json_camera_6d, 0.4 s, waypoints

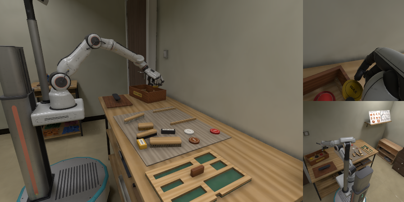R 42 -142 1477, 8 84 53, 95 9 -29, 29, tips 23 32 156, 23 100 157, 9 64 89, -15 61 80, -31 60 72. Base. Camera 440, 1 -96 -29
{"arm": {"position": [0.042, -0.142, 1.477], "rotation": [0.295, -0.529, 0.795, 0.952, 0.094, -0.291], "gripper": 0.029, "thumb": [0.023, 0.032, 0.156], "index": [0.023, 0.100, 0.157], "middle": [0.009, 0.064, 0.089], "ring": [-0.015, 0.061, 0.080], "little": [-0.031, 0.060, 0.072]}, "base": [0.000, 0.000, 0.000]}

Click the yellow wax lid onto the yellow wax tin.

{"arm": {"position": [-0.026, -0.174, 1.610], "rotation": [0.279, -0.530, 0.801, 0.958, 0.094, -0.271], "gripper": 0.014, "thumb": [0.024, 0.044, 0.152], "index": [0.025, 0.088, 0.152], "middle": [0.009, 0.064, 0.089], "ring": [-0.015, 0.062, 0.079], "little": [-0.031, 0.060, 0.072]}, "base": [0.000, 0.000, 0.000]}
